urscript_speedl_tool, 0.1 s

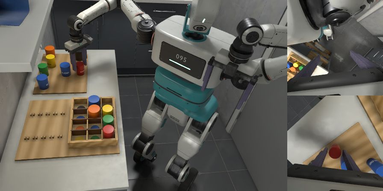R -279 849 1112, 0 100 0, -60 0 -80, 63. L 336 578 642, 0 100 0, 80 0 -59, 128. Base. Camera 911, 6 68 73, 100 -9 0

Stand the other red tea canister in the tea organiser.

speedl(in_tool([0.000, 0.000, 0.000, 0.00, 0.00, 0.00]), a=5) # right
rq_move(185) # right
speedl(in_tool([0.000, 0.000, 0.000, 0.00, 0.00, 0.00]), a=5) # left
rq_move(0) # left
set_base([0.000, 0.000, 0.00])
